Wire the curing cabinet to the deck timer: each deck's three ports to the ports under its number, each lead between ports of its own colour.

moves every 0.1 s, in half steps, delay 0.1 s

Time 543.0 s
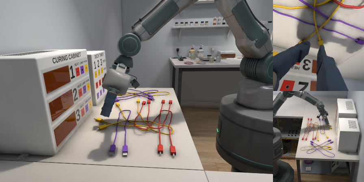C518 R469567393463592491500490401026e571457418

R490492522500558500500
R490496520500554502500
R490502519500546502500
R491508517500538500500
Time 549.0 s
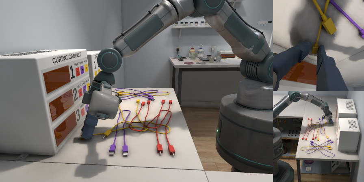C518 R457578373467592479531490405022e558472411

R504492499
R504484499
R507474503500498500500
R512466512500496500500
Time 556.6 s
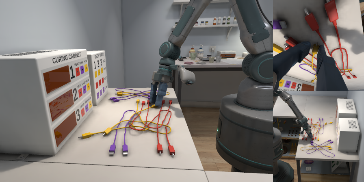C518 R521577435475592471556490418022e594441443

R502464511
R492462523
R472468531500502500500
R445474540
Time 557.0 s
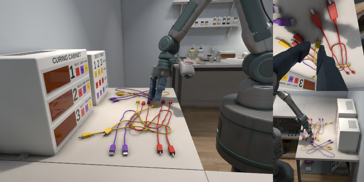C518 R518570439474592471556490418022e597440444

R425480549500504500500
R415484553500504500505
R410488554500504502500
R409490552500504502500
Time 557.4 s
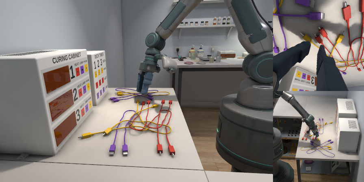C518 R501567450474592471554489416027e587445449

R407492551
R409496550502504502500
R414502547
R428510537500504502500
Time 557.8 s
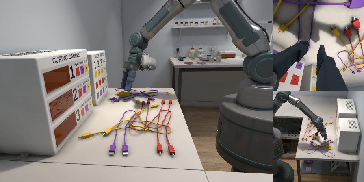C518 R481567461474592472552489415027e574455454

R442520528
R461524515
R479526504
R492518498
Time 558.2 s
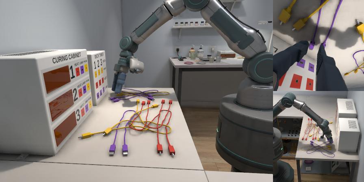C518 R471572465473592472551489415027e566463457

hold
R502498500
hold
hold
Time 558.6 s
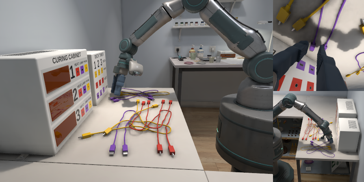C518 R471573465473592472551489415027e566463457

R498506502500502500494
R493514503
R491518502500502500500
R492514500
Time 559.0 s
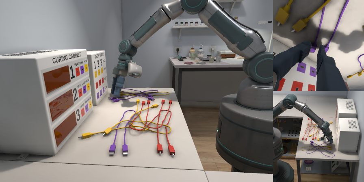C518 R469576465473592473550489414021e564465458

R493512497
R494510497
R498506500
hold
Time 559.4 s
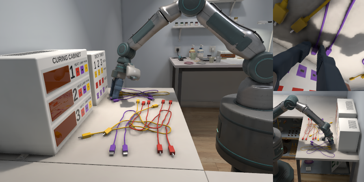C518 R468579465473592473550489414021e562467458

R502498500502500500479
hold
hold
hold
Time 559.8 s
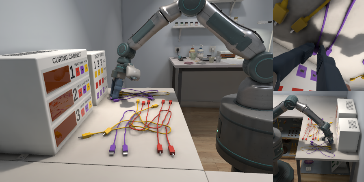C518 R468579465473592473550490414012e562467458

hold
R502492500
R502482500
R502470500
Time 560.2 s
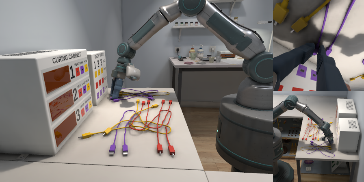C518 R468577465473592473550490414012e563466458

R502464500
R502474498
hold
R500496500
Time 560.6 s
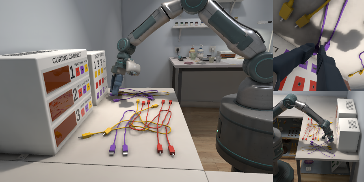C518 R468573465473592473550490414012e564464457

hold
hold
R502480500
R504460501498502500500
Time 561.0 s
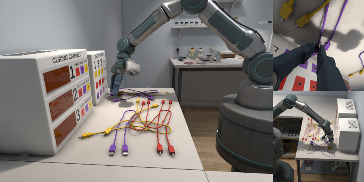C518 R468572465473592473550490414012e565464457

R504454503498508500500
R505462507498512500500
R506472511498522500500
R509484518496532499500
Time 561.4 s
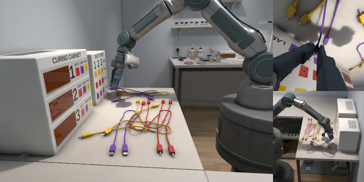C518 R468564466470592475541488409012e568460456

R508496522496542499500
R509506526494548499500
R504510523496542501500
R496510520496534501500
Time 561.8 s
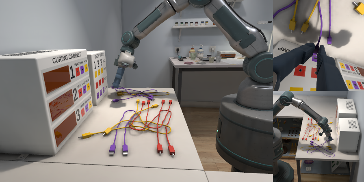C518 R469565471464591482510485402012e571458456

R487512514498526500500
R477512512498516500500
R474510507500508500500
R479508504
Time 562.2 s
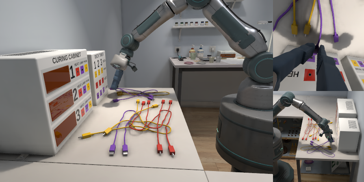C518 R465568474462591485496483402012e568461457

R488502500
R498498500500500502500
hold
hold
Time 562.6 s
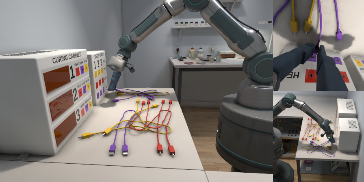C518 R463569474461591486496483402012e567462457

hold
R494500501
R487502502
R486502499
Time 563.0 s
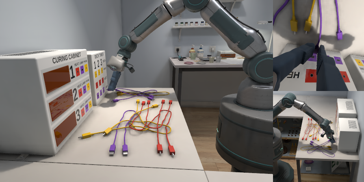C518 R462569474462591486496483402012e566463457

R490496500
R492496500
R491496502
R491498502
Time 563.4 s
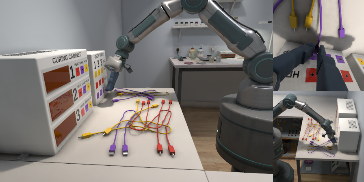C518 R459569474462591486496483402012e564465458

R492496500
R494496501
hold
hold
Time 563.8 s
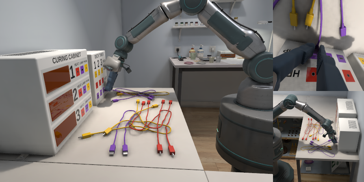C518 R458569474462591486496483402011e563466458

R494496501
R487496502
R485496501
R484498501
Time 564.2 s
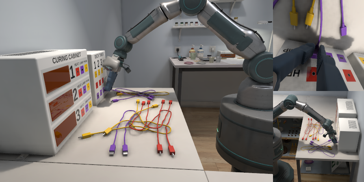C518 R457569475463592485496483402011e562467458

R484498501
R481496503
hold
hold
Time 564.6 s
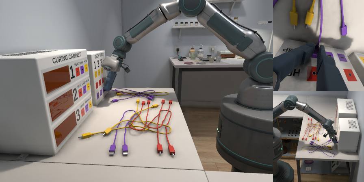C518 R457569475463592485496482402011e561468458

hold
R487496502
R494496501
R498496502
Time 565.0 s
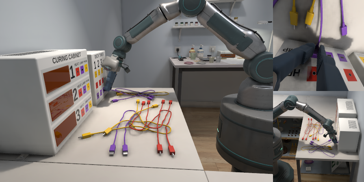C518 R457569475463592485496483402011e562467458

R502496500502500502510
hold
R502496498
R502494498500500502500
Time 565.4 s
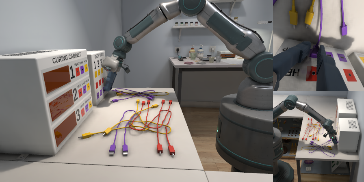C518 R457569474462591486496483402022e562466458

R504490499
R508484502
R514476503
R518466503
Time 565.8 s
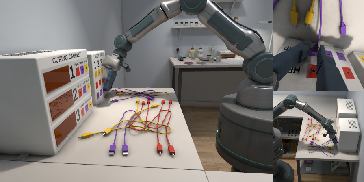C518 R458567475462591486496483402022e564464458

R520460502500496500500
R522464494502488500500
R524470482502480500500
R529476467502468498500
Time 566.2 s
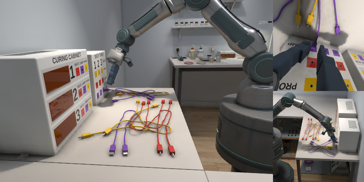C518 R462560473463591483504484401022e569460457

R533480455504460499505
R534486450506454501500
R533494447506454501500
R529506455504460501500
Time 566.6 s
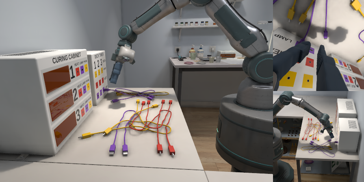C518 R469557463469592476536488407027e572456454

R525520464502466500500
R521534477500476500500
R519548487500484500500
R515554495
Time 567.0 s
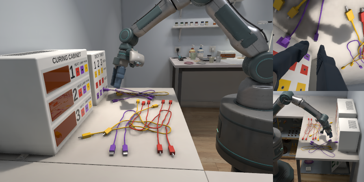C518 R473564457473592472553489416027e570458453

R510548500500498500500
R506534501
R506522501
R504510501
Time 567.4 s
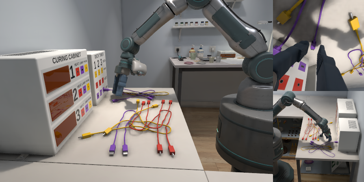C518 R474573457474592471554489416027e568460454

hold
hold
hold
R498504502500494500494
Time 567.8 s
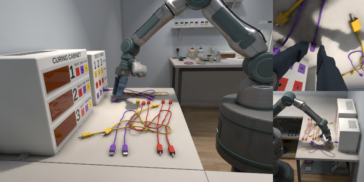C518 R474574457474592471554489416027e567460454

R493510503500490500500
R492516500
R492516498
R493514497
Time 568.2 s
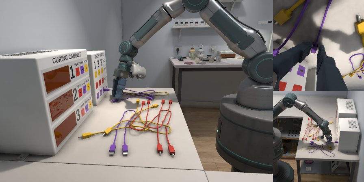C518 R472577457475592470557489419021e564463455

R494510497
R498504498
R500498500
R500498500500500502480
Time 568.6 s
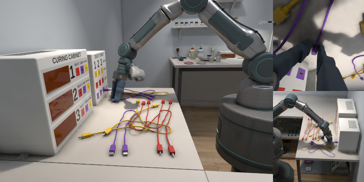C518 R471579457475592470557489419021e563465455

hold
hold
hold
hold
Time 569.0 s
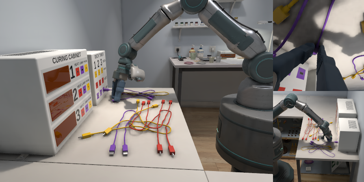C518 R471579457475592470557489419012e563465455

R502492500
R502482500
R502470500
R502464500
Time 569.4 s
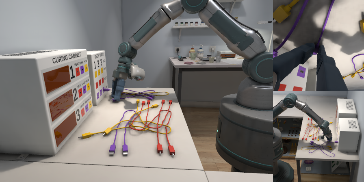C518 R471576457475592470557490419012e564463454

R502474498
hold
hold
hold
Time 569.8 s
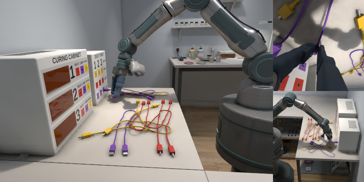C518 R471573457475592470557489419012e565462454

R502478498
R501460496500502500500
R501454484500508500500
R498464469498514500500
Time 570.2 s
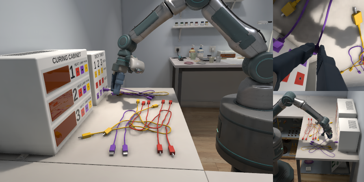C518 R471567455474592471555489417012e568460453

R494474446498522500500
R492484427498528500500
R488494412496534499500
R486502404494540501500
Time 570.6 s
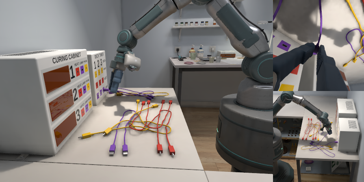C518 R469564441469592475537488408012e570456444

R484506403494542501500
R485506406496540501500
R484508413496536501500
R479510427496530501500
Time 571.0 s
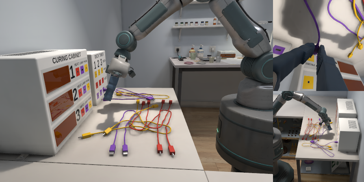C518 R465566420463591483509485402012e570456433

R473512448496522501500
R470512466498516502500
R470510484498510502500
R479506494
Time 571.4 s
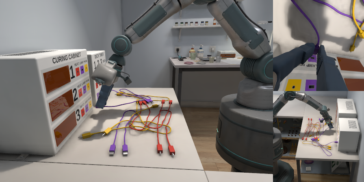C518 R458569412461591486496483402012e565460428

R489502502
hold
hold
hold
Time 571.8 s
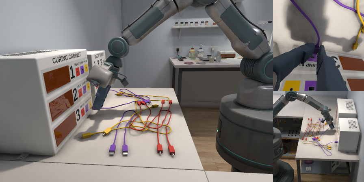C518 R457570412460591486496483402012e564461428

R494498501
R486500499
R485500501
R489498502
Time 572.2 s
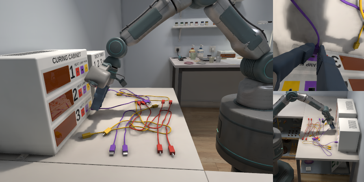C518 R454570412460591486496483402012e562463428

R491496502
R492496500
R492496500
R492498500
